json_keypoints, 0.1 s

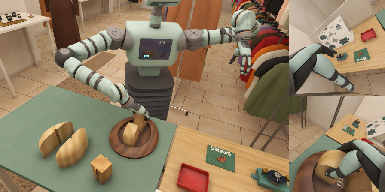R 401 -111 90, -29 17 -94, 51 86 0, 46, tips 12 10 105, 18 68 105, 3 68 105. L 422 298 379, 0 0 -100, -100 0 0, 81, tips 13 10 103, 18 -89 104, 3 -90 105. Base. Camera 1056 -240 721, -78 16 -60, 15 99 8
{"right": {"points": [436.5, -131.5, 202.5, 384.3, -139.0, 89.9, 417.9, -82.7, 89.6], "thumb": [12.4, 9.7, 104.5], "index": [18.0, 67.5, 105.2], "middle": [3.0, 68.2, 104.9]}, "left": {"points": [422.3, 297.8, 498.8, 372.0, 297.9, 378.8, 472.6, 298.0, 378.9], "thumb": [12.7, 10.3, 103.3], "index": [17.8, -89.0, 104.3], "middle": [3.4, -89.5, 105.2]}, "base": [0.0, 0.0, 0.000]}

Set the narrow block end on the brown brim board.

{"right": {"points": [437.2, -131.1, 202.3, 387.9, -133.1, 90.0, 414.1, -89.2, 89.3], "thumb": [12.4, 16.7, 104.5], "index": [18.0, 63.5, 105.1], "middle": [3.0, 66.2, 104.9]}, "left": {"points": [422.3, 297.7, 498.9, 372.0, 297.8, 378.9, 472.6, 297.8, 378.9]}, "base": [-0.1, 0.0, 0.000]}
